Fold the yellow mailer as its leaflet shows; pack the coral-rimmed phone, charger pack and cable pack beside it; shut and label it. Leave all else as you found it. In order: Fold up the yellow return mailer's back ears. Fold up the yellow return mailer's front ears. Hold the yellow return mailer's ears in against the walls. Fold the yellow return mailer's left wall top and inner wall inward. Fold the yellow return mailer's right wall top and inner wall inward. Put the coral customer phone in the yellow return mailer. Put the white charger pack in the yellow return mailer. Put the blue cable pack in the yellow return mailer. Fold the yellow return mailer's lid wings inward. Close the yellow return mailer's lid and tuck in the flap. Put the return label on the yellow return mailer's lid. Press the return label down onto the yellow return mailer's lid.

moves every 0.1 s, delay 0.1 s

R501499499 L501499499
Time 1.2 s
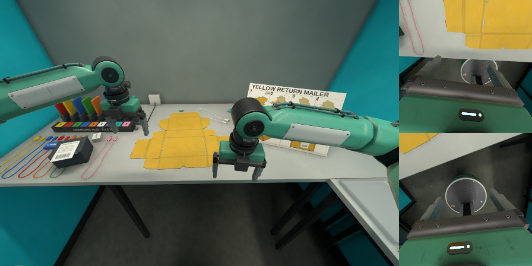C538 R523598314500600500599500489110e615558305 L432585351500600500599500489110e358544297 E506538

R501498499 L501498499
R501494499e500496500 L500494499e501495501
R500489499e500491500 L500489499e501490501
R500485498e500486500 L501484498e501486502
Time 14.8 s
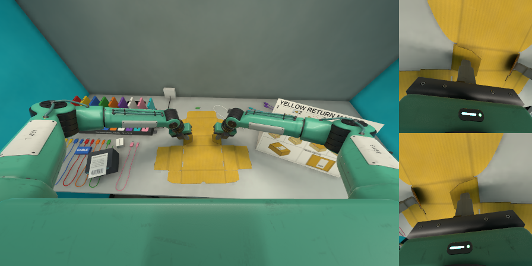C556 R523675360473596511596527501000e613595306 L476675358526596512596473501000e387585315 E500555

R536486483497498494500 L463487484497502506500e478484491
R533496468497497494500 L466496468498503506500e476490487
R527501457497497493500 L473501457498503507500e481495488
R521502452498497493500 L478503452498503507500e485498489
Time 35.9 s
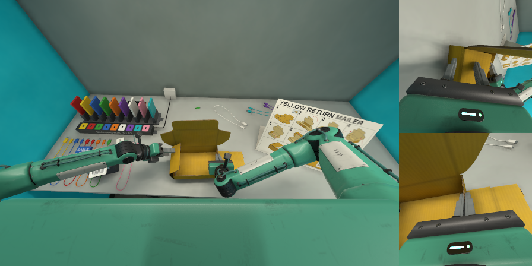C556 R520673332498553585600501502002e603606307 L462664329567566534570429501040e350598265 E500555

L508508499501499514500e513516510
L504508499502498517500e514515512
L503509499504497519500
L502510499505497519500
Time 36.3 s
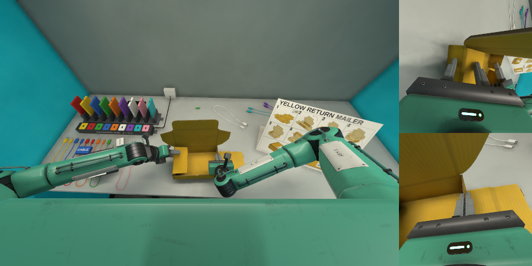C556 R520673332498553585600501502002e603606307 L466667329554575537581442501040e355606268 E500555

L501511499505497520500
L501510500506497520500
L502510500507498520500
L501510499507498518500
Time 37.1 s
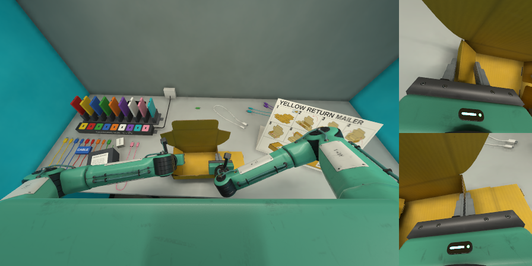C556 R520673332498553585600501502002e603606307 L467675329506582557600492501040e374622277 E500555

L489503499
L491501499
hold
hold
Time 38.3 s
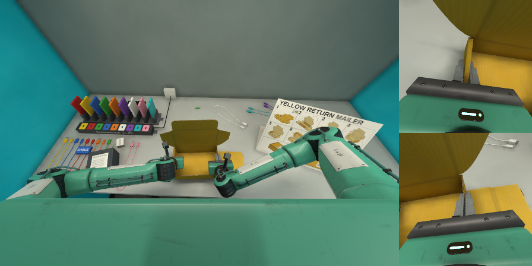C556 R520673332497553585600501503002e603606308 L463678329499579561600500502009e374623276 E500555

L500515499
L500518499
L500520499
L500521499
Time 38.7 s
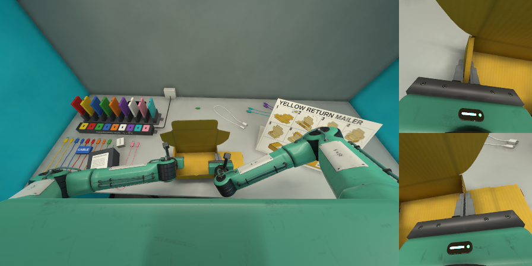C555 R520673332497553585600501503002e602606308 L463679330498580560600501503009e375624277 E500555

L500522500
hold
hold
hold
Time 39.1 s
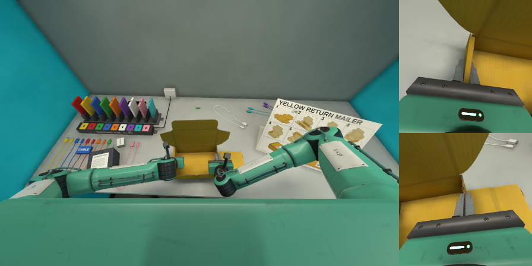C555 R520673333497553585600501503002e603606309 L463680330498581558600501503009e375624277 E500555

hold
hold
R503504501501501499538 L500511502
R503502501 L500504502e497499499
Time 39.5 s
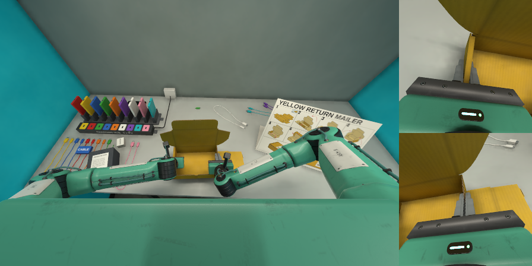C555 R520673333497553585600501503002e603606309 L463680330498582557600501503009e375624277 E500555

R503490501e500494504 L500502502
R503475500e503487506
R505465501499501499500e509481505
R509467500496500499500e515477503
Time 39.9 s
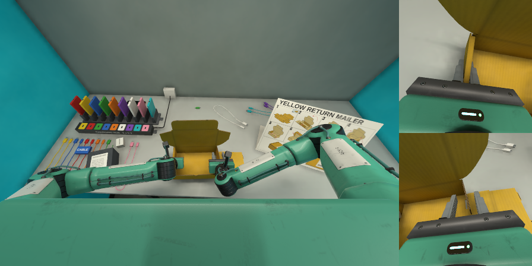C556 R520668332498553585600500502040e603603309 L462680328499582557600501502009e374623276 E500555

R519481501490500498500e524473499
R527496501485500497500e530472494
R530503500482499497500e532470491
R530504499482499497500
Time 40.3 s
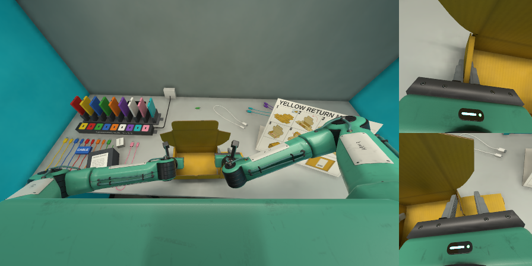C556 R528660332499565576600498503040e613592308 L463680328499582558600500502009e374623277 E500555

R530504500482499497500
R530504500481499497500
R529506500481500497500e519473491
R528508501482500496500
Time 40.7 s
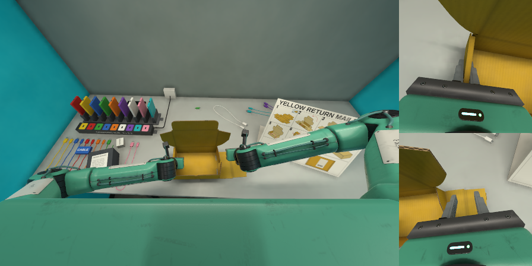C556 R541661332501583556600495506040e626580303 L462680328499582558600500501009e374623277 E500555

R527509502482499496500
R527510502482499497500
R527512502481500497500
R526513503481500497500
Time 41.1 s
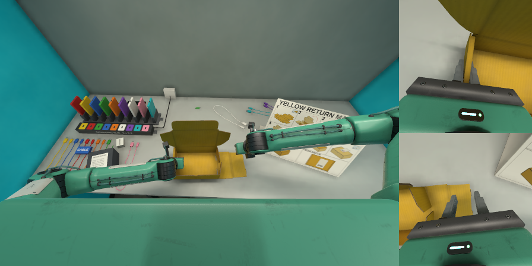C556 R553665333506595531599491508040e631571300 L463680328499582558600500501009e374623277 E500555

R527516503482499497500e499491503
R526519502483499497500
R515523501489500498500
R504524500495500499500
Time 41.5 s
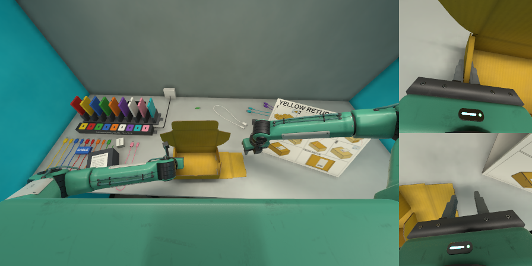C556 R565673335509599504599490512040e631568300 L462680328499582558600500501009e374623276 E500555

R499516499
hold
hold
hold
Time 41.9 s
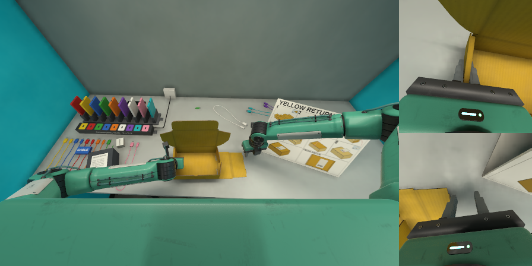C556 R566680335510599500599490512040e629572302 L462680328499582557600500501009e374623276 E500555

hold
hold
R499500500
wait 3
R497505497
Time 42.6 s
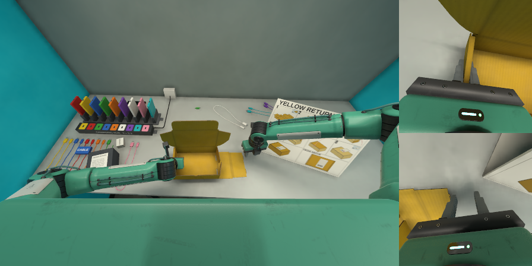C556 R566680335510599500599490512040e629572302 L462680328499582557600500501009e374623276 E500555

R495510495
R493508496
R491501498
R493495499500501502500
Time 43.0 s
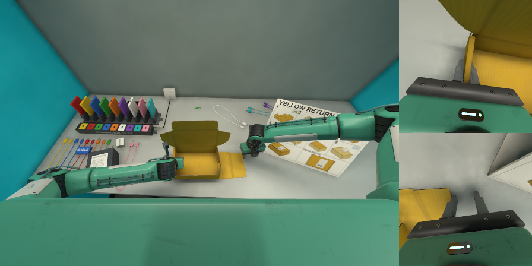C556 R564683334511599500599489512039e627574303 L462680328499582557600500501009e374623276 E500555

R494492499501500504500
R494490499507499507500
R493489498513499509500e518496482
R491488498516499511500e520498478
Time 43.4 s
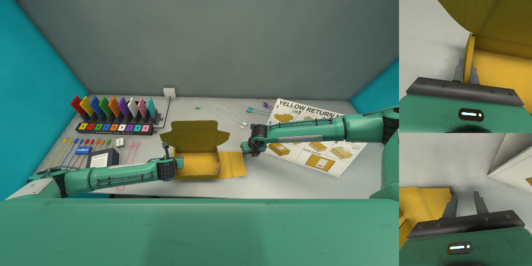C556 R563680334505600507599495511039e630573300 L462680328498582557600501502009e374623276 E500555

R490488498516499512500e520502475
R489490498516500513500e518506474
R488491498515501513500e516509474
R487492497508506512500
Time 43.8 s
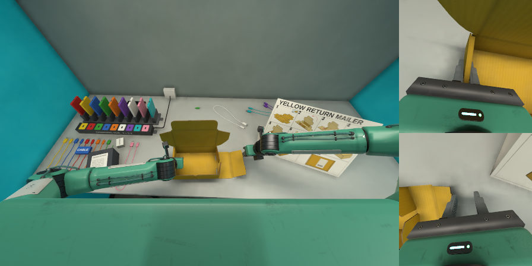C556 R561676334489595531599508511039e638573290 L462680329498582557600501502009e374623276 E500555

R487494496501510512500
R485496497499507514500
R484498498499502514500
R485503496499499504500
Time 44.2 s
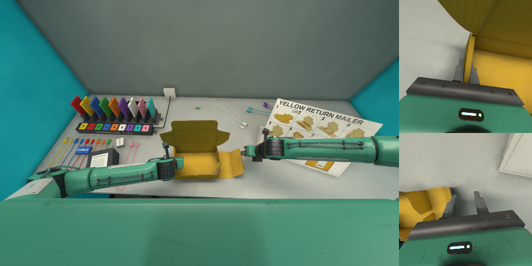C556 R556673334475590536597526501040e643576283 L462680329499582557600501501009e374623277 E500555

R486509494499499493500
R485515495498499487500
R485518498498499484500e470514536
R487523497497499483500e465517537
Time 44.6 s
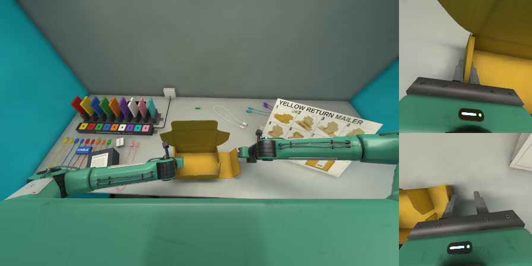C555 R550676333483592534598518502039e639580288 L462680329498582557600501502009e374623277 E500555

R490529497497500483500e464520534 L501503501
R490512502499500489500
R492501499500500497500
R494498499500500505500
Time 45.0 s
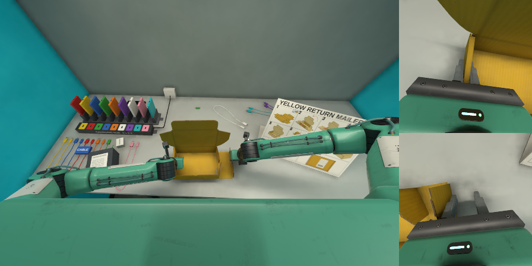C556 R547682332499595531600500502039e627585300 L462680328499582558600501502009e374623276 E500555

R495495499500500511500
R493491498500500516500
R491488498500500518500
R487485499500500519500
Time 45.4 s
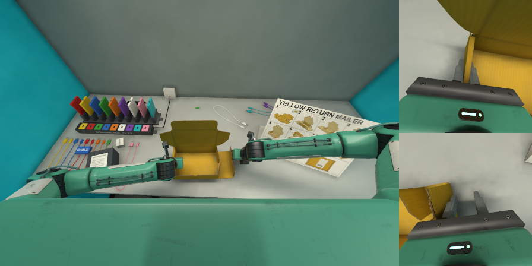C556 R545681332484594531599517501039e631584295 L462680329498582558600501502009e373623276 E500555

R484483499500500518500
R480483498500499517500e508495491
R479484498500499515500e505495495
R492488499500500511500
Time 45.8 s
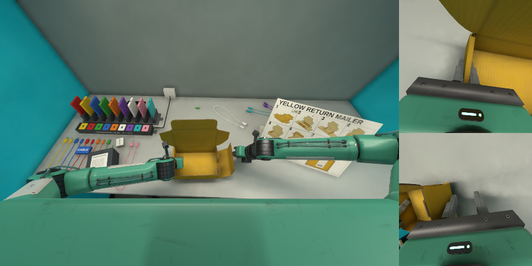C555 R540674332461587531591540502040e638582288 L462680329498582558600501502009e373623277 E500555

R507489500500500508500
R512485500500500507500
R508480500500500509500
R492481499500500511500
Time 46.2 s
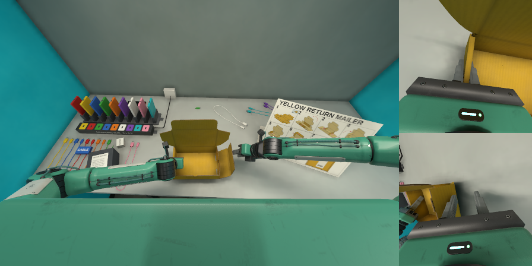C556 R542669332451581530586552501040e642578284 L462680329499582558600501501009e374623276 E500555

R476484499500500513500
R467488499500500513500
R465492499500500512500
R465497499501501509500
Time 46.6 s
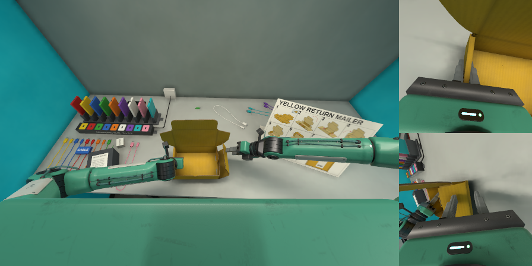C556 R532663332436571530575566501040e643579282 L462680329499582558600501501009e374623276 E500555

R467501499501501506500
R474504499502502502500e487525505
R480507499502502498500e487523505
R487509499502501492500
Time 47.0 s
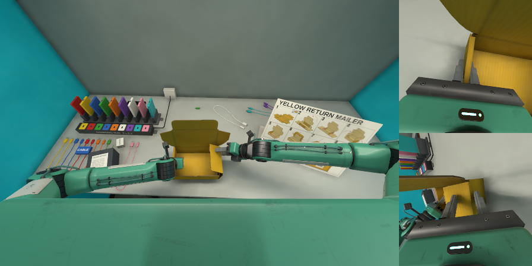C556 R519664332433567533571571501040e636592284 L462680329499582558600501501009e374623277 E500555

R493508499502501486500
R496508499503502483500
R497508499504502482500
R498510499505503481500e478511519
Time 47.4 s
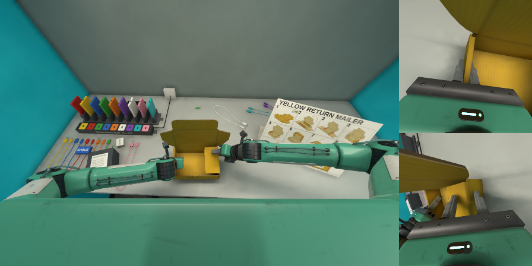C556 R517667331448577537583555502040e632596288 L462680329499582558600501501009e374623277 E500555

R498511500506503481500
R499511500507503481500
R499511499507502481500
R499511499507502482500e471513518
